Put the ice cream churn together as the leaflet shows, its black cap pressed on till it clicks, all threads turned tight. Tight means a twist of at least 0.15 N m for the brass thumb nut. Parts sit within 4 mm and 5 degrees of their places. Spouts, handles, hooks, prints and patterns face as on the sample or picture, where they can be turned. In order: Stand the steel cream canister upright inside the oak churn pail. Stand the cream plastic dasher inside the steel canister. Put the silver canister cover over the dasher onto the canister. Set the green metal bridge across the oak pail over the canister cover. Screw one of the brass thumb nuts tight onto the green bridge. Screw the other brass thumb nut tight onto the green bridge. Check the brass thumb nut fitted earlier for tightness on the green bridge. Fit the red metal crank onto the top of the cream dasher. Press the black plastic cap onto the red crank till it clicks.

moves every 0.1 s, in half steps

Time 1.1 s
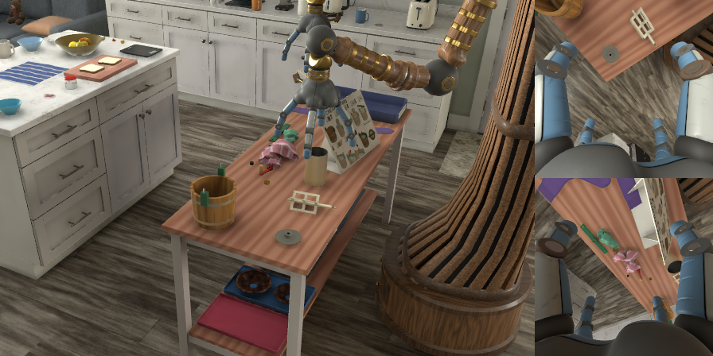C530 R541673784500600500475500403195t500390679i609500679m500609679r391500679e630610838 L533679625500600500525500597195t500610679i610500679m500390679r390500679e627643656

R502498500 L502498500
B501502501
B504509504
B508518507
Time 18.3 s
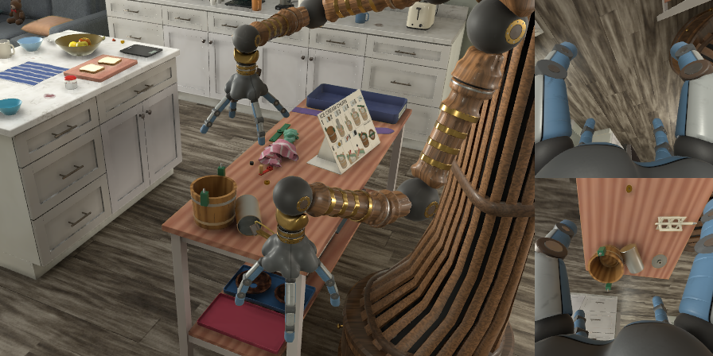C530 R482690664500600500546500411195t500390679i644500659m500609679r356500659e538620752 L512724501500600500499500600195t500610679i610500679m500390679r390500679e594688556

R504490490502508500500t500513500m500491500r498500499
R506488477504520501500t500512500m500489500
R507500457510540504500t500508499m500489499
R507516442513556506500t500505500m500490500
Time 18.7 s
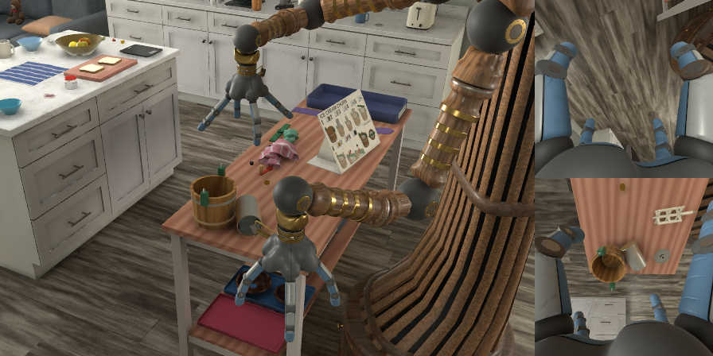C530 R482689659499600504530504405174t500404679i646500657m500598679r354500657e535621746 L512724501500600500499500600195t500610679i610500679m500390679r390500679e594688556

R510528439515566506500t500505500m500489500
R509534441517570509500t500505500m500488500e470526416
R509536445516570513500t500506500m500489500e476526417
R508538447516570517500t500507500m500489500e484532419
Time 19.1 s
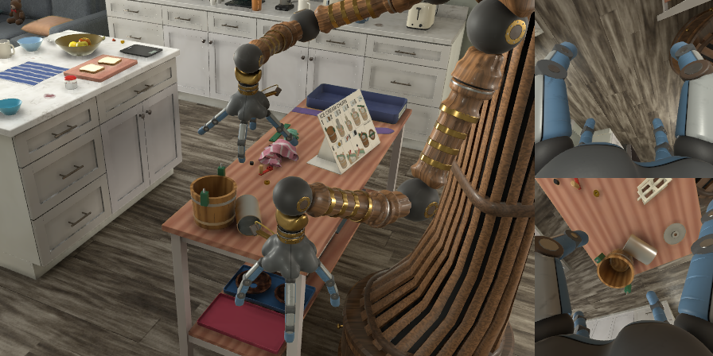C530 R484696646499599517478516404154t500411679i646500657m500584679r354500658e529627729 L512724501500600500499500600195t500610679i610500679m500390679r390500679e594688556

R510542447515570519500t500508500m500489500e482520418
R510546449515570521500t500508500m500489500e474494419
R508548449513568522500t500508500m500488500e472484417
R506554448512568524500t500508500m500488500e486506411
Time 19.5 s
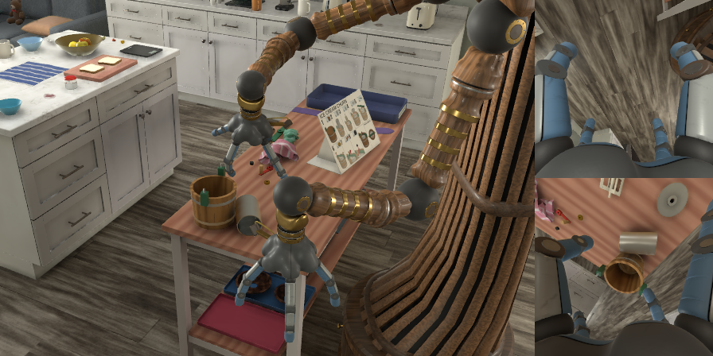C530 R485706635497595530429519432131t500420679i646500657m500571679r354500658e525628711 L512724501500600500499500600195t500610679i610500679m500390679r390500679e594688556

R506564446512566526500t500508500m500488500e503532403
R509574445512562526500t500508500m500495500e515544401
R510584447510552526500t500509500m500495500e521544404
R509588455507540521500t500511500e524540413
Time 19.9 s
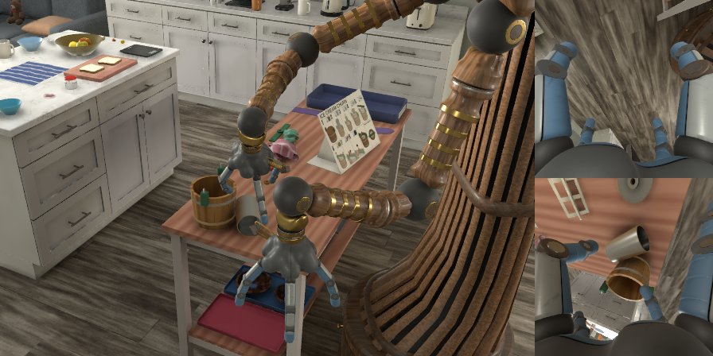C530 R486720624497592540405510469113t500429679i646500657m500562679r354500658e527636689 L512724501500600500499500600195t500610679i610500679m500390679r390500679e594688556

R507584469504526515500t500502500m500498500e525534429
R505574481500516510500t500506499i498500501m500488498r502500501e524528447
R503554492t500503500i499500500m500499500r500500499e517520468
R500532498497502504500t500505500i500500499r499500499
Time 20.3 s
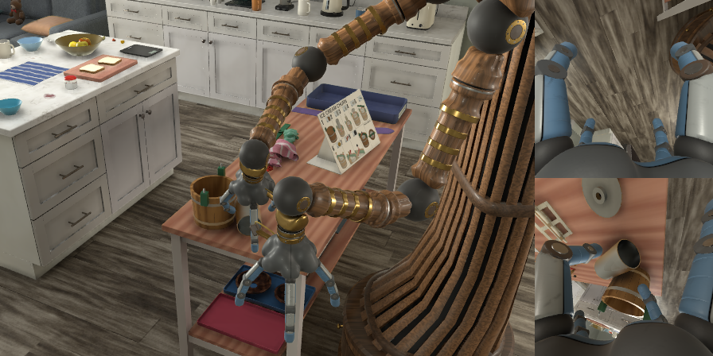C530 R487739618496590544401501488096t500438679i644500659m500554678r356500659e532642677 L512724501500600500499500600195t500610679i610500679m500390679r390500679e594688556

R502516500t500503500
hold
Ri501500500
Ri500500501
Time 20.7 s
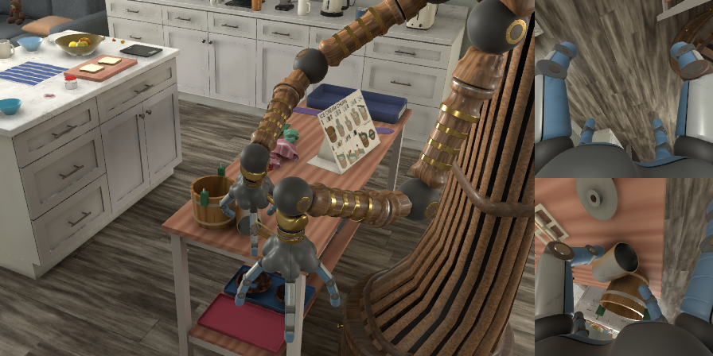C530 R487741618495590544401500489098t500441679i646500657m500559679r354500657e532643676 L512724501500600500499500600195t500610679i610500679m500390679r390500679e594688556

Ri500500501
hold
R501498504
hold
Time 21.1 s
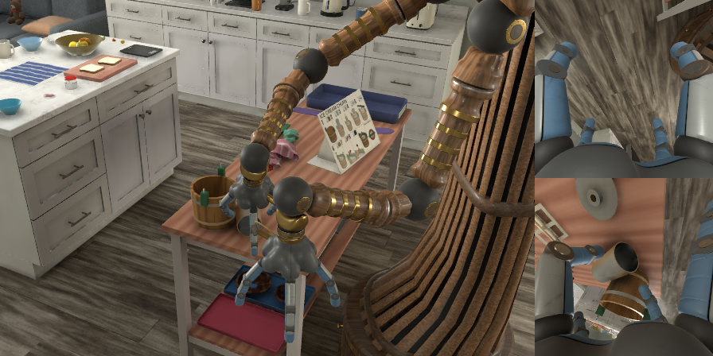C530 R487741618495590544401500489098t500441679i645500658m500559679r354500657e532643677 L512724501500600500499500600195t500610679i610500679m500390679r390500679e594688556

R503498505i501500499
hold
hold
R502500502
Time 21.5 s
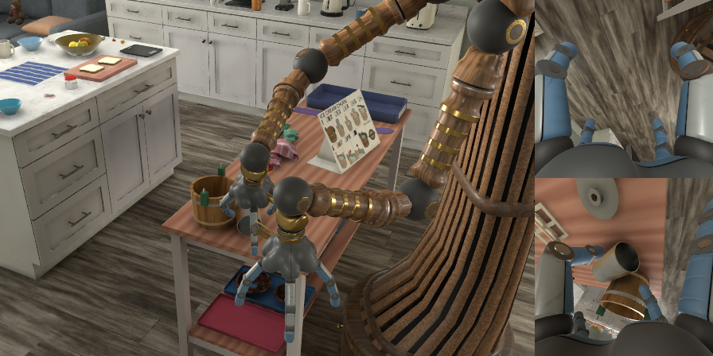C530 R487741618495590544401500489098t500441679i645500659m500559679r354500657e532643677 L512724501500600500499500600195t500610679i610500679m500390679r390500679e594688556

R501510506
R500522512
R499534518
R501542522
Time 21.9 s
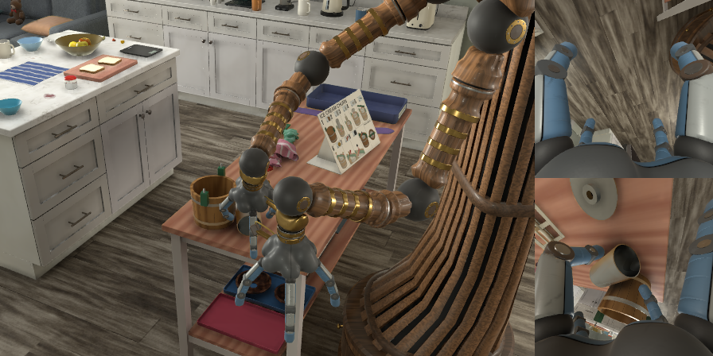C530 R487747621495590544401500489098t500441679i645500659m500559679r354500657e534645677 L512724501500600500499500600195t500610679i610500679m500390679r390500679e594688556

R501542520
R499534518
R500524514
R502516510
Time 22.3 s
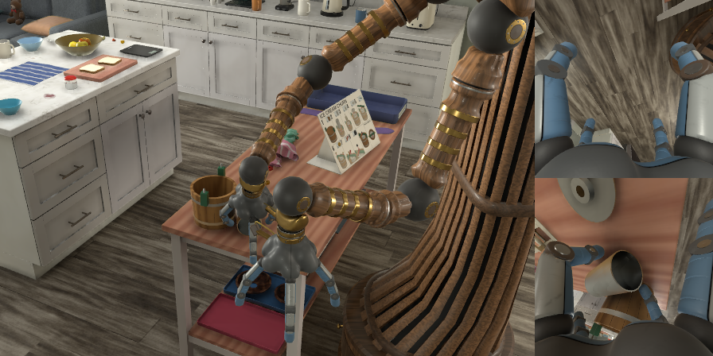C530 R486754624495590544401500489098t500441679i645500659m500559679r354500657e536648677 L512724501500600500499500600195t500610679i610500679m500390679r390500679e594688556

R501508506
hold
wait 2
Rt500505500m500494500
Rt500511500m500488500
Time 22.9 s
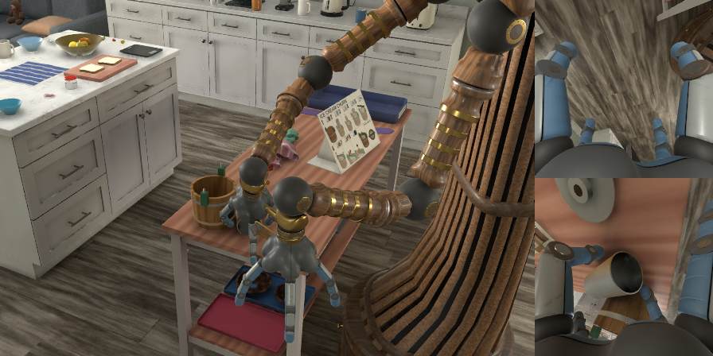C530 R486755624495590544401500489096t500442679i645500659m500558679r354500657e536648677 L512724501500600500499500600195t500610679i610500679m500390679r390500679e594688556

Rt500511500m500487500
Rt500511500m500487500
Rt500506500m500494499
Rt500501500m500497499
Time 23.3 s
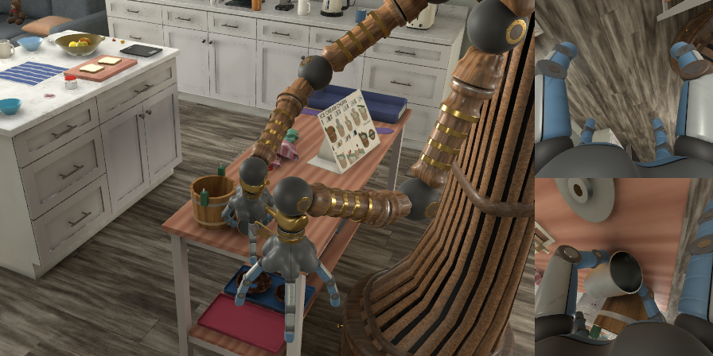C530 R486755624495590544401500489075t500452679i645500659m500547680r354500657e536648677 L512724501500600500499500600195t500610679i610500679m500390679r390500679e594688556

Rt500503498i499500500m500492497r503500503
Rt500507497i495500504m500487495r507500506
Rt500508497i492500507r507500506
Rt500509497i493500506m500487496r508500506
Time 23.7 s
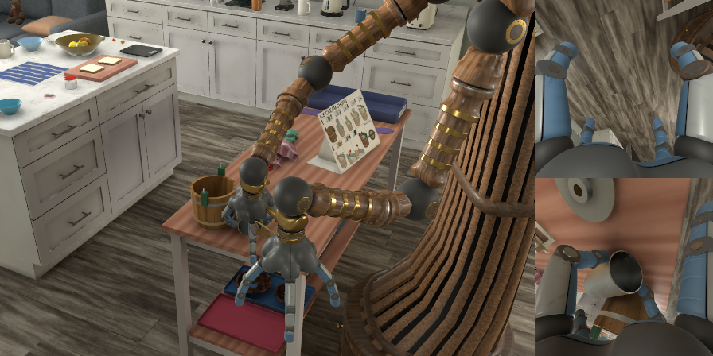C530 R486755624495590543401500489074t500452679i637500665m500546678r359500662e536648677 L512724501500600500499500600195t500610679i610500679m500390679r390500679e594688556

Ri494500504m500488497r508500506
Ri495500504r508500506
Ri497500502r508500505
R504492503t500508498m499488496r508500505
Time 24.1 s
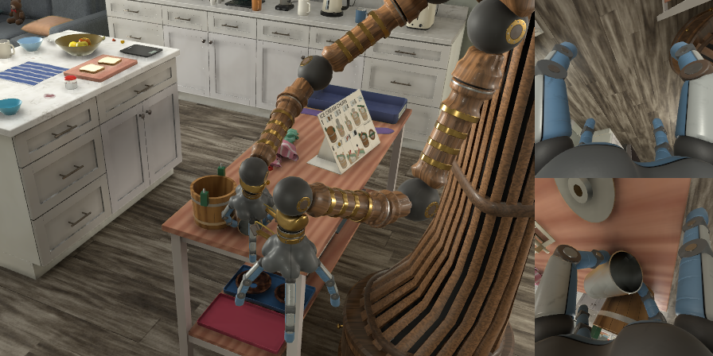C530 R486755624495590544401500489073t500453678i629500671m500546679r368500669e536648677 L512724501500600500499500600195t500610679i610500679m500390679r390500679e594688556

R503482507r508500505e491490509
R507468505496500499500t500507498i499500501r508500505
R514458502492500499500i498500501r508500504
R521452495486500498500i499500501m499489497r505500502
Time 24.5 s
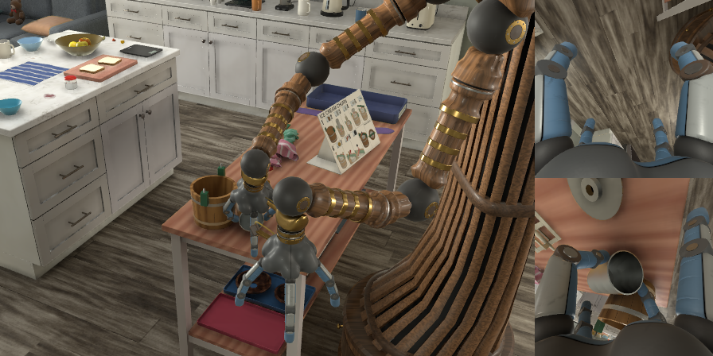C530 R488749625495591541401500488074t500452679i629500671m500546679r378500674e534647684 L512724501500600500499500600195t500610679i610500679m500390679r390500679e594688556

R528450490482500497500r503500501
R532454489478498497500r504500502
R533460493477498494500m500489497e505504559
R530466501477500494500e510506564
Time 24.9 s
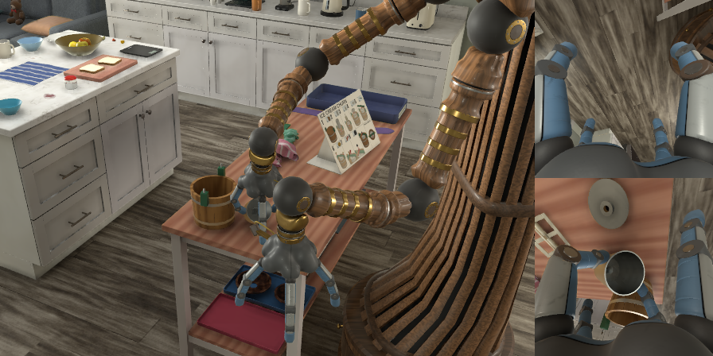C530 R494740622497597525401500487074t500452679i627500673m500546679r383500677e535648698 L512724501500600500499500600195t500610679i610500679m500390679r390500679e594688556

R525472510474500496500e518512568
R516478525474500496500
R506482541478500497500
R500490551483500495500
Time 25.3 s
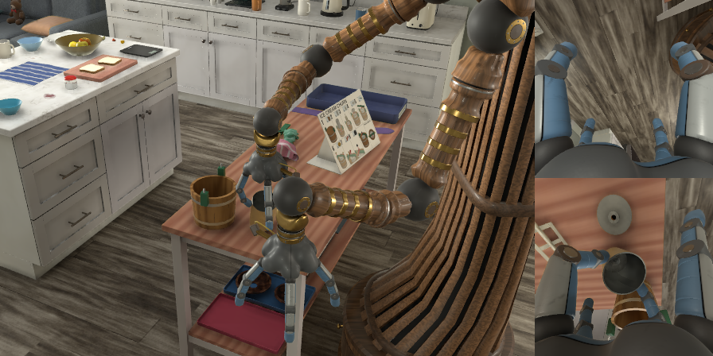C530 R497735626499600507401500487074t500452679i627500672m500546679r384500677e541651716 L512724501500600500499500600195t500610679i610500679m500390679r390500679e594687556

R496498552486500498500
R495502548492500499500e519502547
R496506538
R497506532
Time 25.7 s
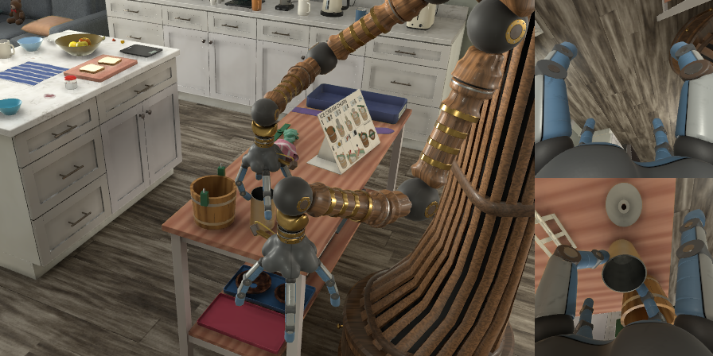C530 R496736636500600500401500487074t500452679i627500672m500546679r384500677e546653727 L512724501500600500499500600195t500610679i610500679m500390679r390500679e594688556

R498506526
R499504520500498500500
hold
hold
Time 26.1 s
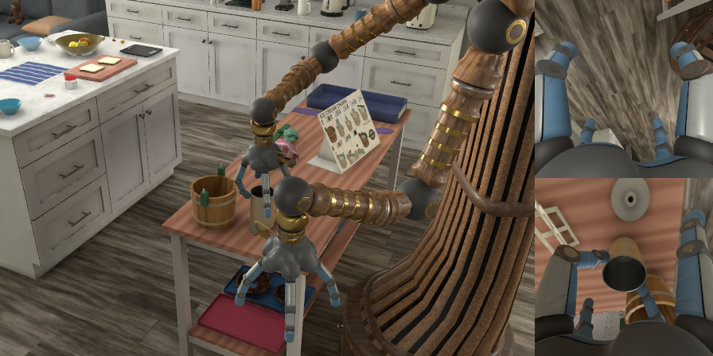C530 R496736640500600500401500486074t500453678i627500672m500546679r384500677e547653729 L512724501500600500499500600195t500610679i610500679m500390679r390500679e594688556

hold
Rt500512496i504500497m499482494r497500498
R502496500t500518493m499473489
R502486502t500519493i503500498r499500499
R502474502i503500498m500473489r501500500
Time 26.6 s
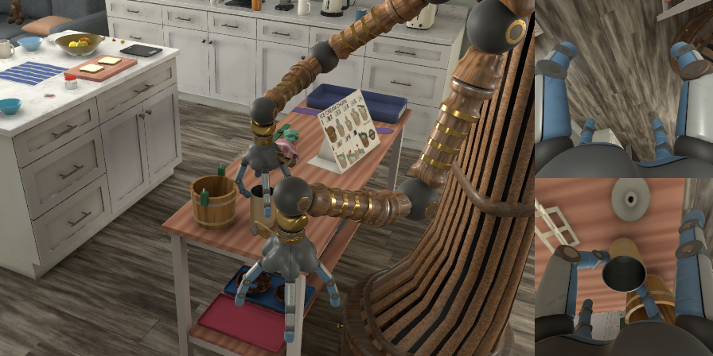C530 R496736640500600500401500486072t500453678i627500673m499546679r382500676e547653729 L512724501500600500499500600195t500610679i610500679m500390679r390500679e594688556

R502466502i503500498r502500501
R502468500
R502480500
R502492500
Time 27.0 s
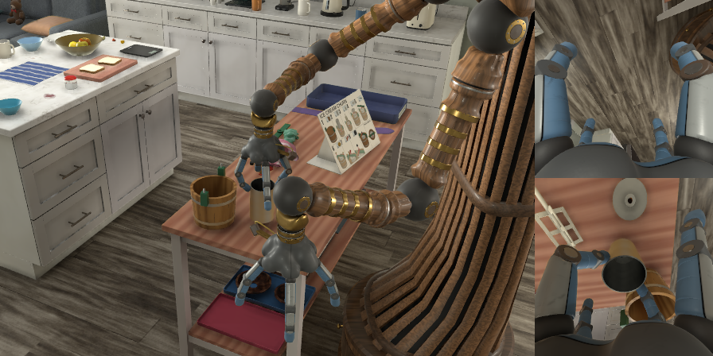C530 R496730640500600500401500486072t500453678i627500672m500546679r384500677e546651731 L512724501500600500499500600195t500610679i610500679m500390679r390500679e594688556

hold
hold
R502482502e491490503
R500466502e487484504
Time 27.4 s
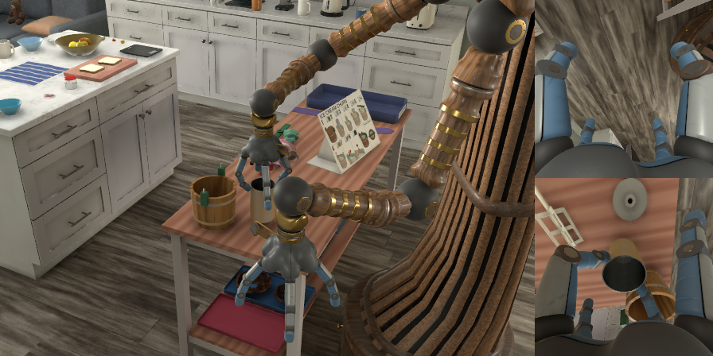C530 R496729640500600500401500486072t500453678i627500672m500546679r384500677e546650731 L512724501500600500499500600195t500610679i610500679m500390679r390500679e594688556

R498446502e485478506
R496428501e481472505
R485414504500498500500e475464504
R477410503500494500500e469458501
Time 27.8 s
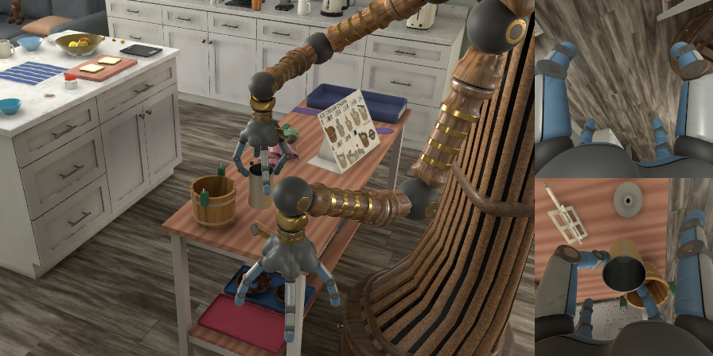C530 R494717640500600500401500486072t500453678i627500672m500546679r384500677e542645733 L512724501500600500499500600195t500610679i610500679m500390679r390500679e594688556

R463414504500490500500e464452498
R448424508500486498500e462448494
R432444510498478498500e461448488
R421464512498474500500e464452482
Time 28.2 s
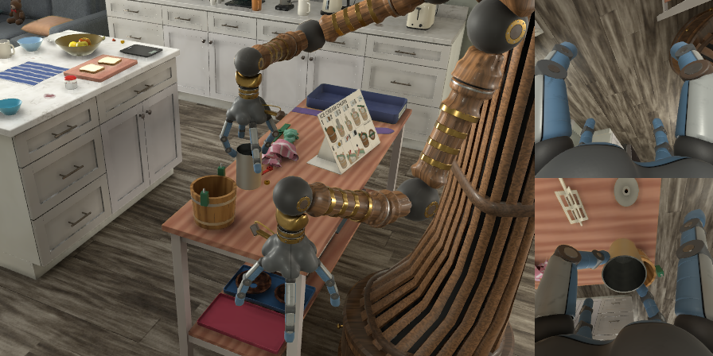C530 R482699641501600500404501474072t500453678i627500672m500546679r384500677e534634732 L512724501500600500499500600195t500610679i610500679m500390679r390500679e594688556

R413486513500472502500e469460477
R411504513500470502500e472468469
R421516512498474500500e477478466
R436520510498482502500e481486467
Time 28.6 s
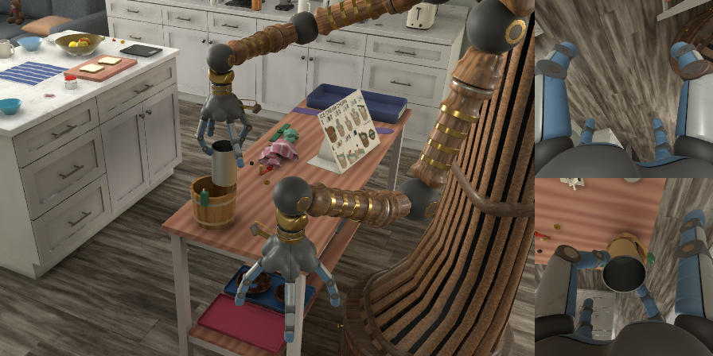C530 R464699644502600499411501454072t500453678i627500672m500546679r384500677e528626726 L512724501500600500499500600195t500610679i610500679m500390679r390500679e594688556

R454518507499490504500
R473512506500494502500
R489506504
hold
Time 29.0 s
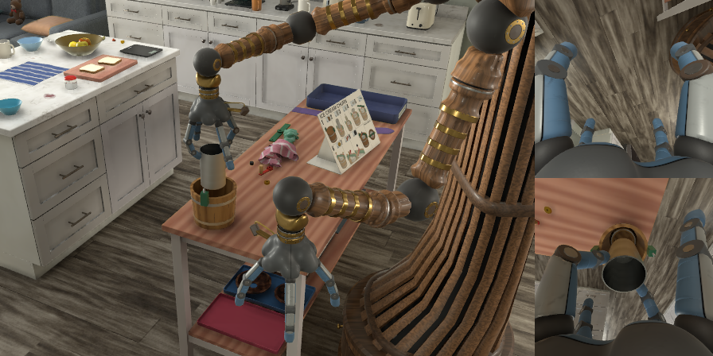C530 R456702645502600499414501449072t500453678i627500672m500546679r384500677e526625722 L512724501500600500499500600195t500610679i610500679m500390679r390500679e594688556

hold
R504498503502500502500
hold
hold
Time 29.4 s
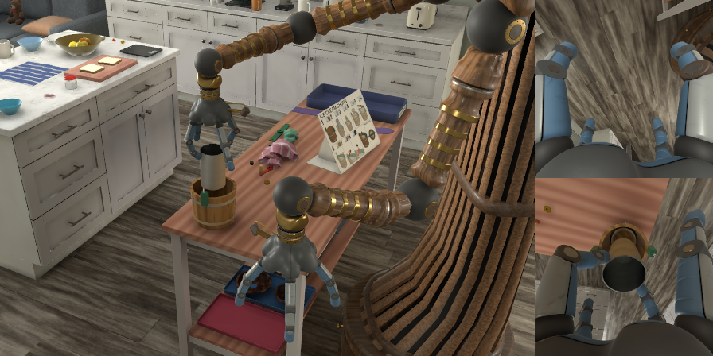C530 R456702645501600499414500449072t500453678i627500672m500546679r384500677e526625722 L512724501500600500499500600195t500610679i610500679m500390679r390500679e594688556

R502514500498500500500
R502536500
R502560502
R502574502i502500499m501473489r501500500e509528481
